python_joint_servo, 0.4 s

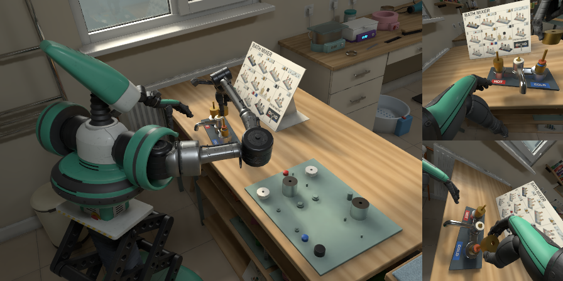R joints 97 58 -68 111 77 -74 29, 549 -159 174, -1 1 -100, 91 42 -1, 33, tips 15 19 124, 23 67 125, 6 68 126, -10 43 55, -22 41 51. L joints 45 36 -31 117 50 -73 42, 529 54 74, -6 -46 -89, -97 23 -5, 96, tips 15 12 123, 21 -106 124, 4 -106 125, -13 -107 122, -28 -104 102. Torso joints 169. Base. Camera -527 -834 927, 67 47 -58, 51 -85 -10
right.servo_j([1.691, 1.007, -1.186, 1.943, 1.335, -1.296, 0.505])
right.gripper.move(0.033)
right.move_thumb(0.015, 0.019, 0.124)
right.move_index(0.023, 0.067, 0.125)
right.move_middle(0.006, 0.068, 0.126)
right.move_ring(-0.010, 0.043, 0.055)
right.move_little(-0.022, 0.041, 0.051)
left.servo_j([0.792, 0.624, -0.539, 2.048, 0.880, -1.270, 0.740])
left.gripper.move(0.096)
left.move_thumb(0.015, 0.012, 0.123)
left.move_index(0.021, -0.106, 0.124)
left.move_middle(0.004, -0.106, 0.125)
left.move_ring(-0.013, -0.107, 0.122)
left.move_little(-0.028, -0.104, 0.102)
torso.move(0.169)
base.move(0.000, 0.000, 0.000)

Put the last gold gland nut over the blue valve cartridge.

right.servo_j([1.629, 1.013, -1.211, 1.963, 1.270, -1.232, 0.525])
right.gripper.move(0.018)
right.move_thumb(0.016, 0.037, 0.120)
right.move_index(0.023, 0.059, 0.123)
right.move_middle(0.006, 0.059, 0.122)
right.move_ring(-0.010, 0.043, 0.056)
right.move_little(-0.021, 0.041, 0.051)
left.servo_j([0.791, 0.625, -0.538, 2.049, 0.881, -1.269, 0.740])
